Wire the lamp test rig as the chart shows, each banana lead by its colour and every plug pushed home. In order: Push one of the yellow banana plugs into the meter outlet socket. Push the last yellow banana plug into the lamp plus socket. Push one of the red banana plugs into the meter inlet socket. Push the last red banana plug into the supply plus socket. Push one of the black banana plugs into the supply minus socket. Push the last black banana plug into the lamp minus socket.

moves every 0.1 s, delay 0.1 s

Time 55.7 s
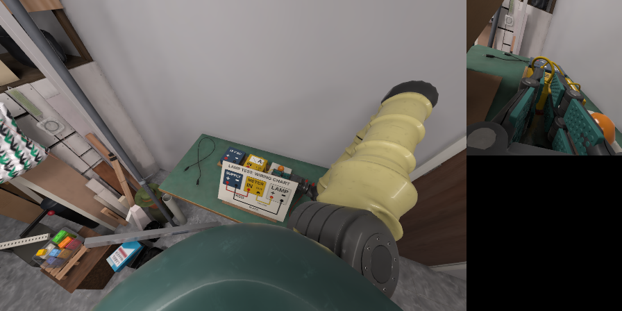C549 R557681370415501553553500585011e632564358 E466549

R499498497499499499494
hold
hold
R500499497500500500500
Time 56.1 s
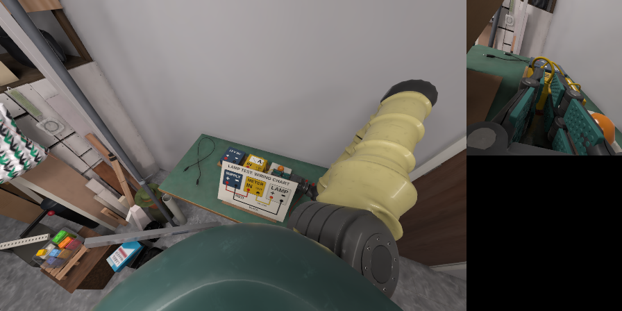C549 R556681370415502552552500585011e631563358 E466549

hold
hold
R499500497
R499502497
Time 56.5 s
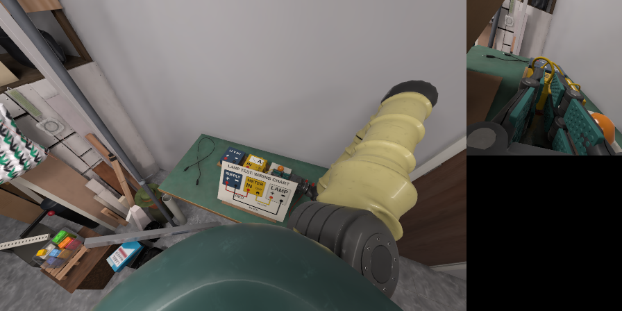C549 R556681370415501552552500585011e631564357 E466549

R500505497
R500507498
R500508498
R499508498
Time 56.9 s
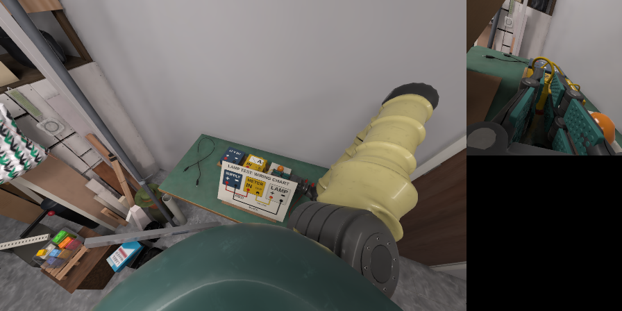C548 R556682371415500553553499585011e633566357 E466549

R499504498
R499500498
R499499498
hold
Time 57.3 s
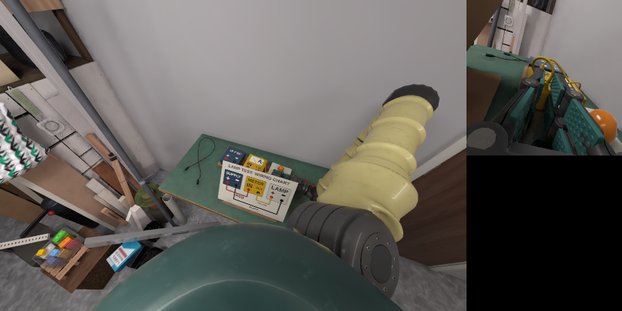C548 R557682370415501553553499585011e633565357 E466549

hold
R499499498499500499516
hold
hold
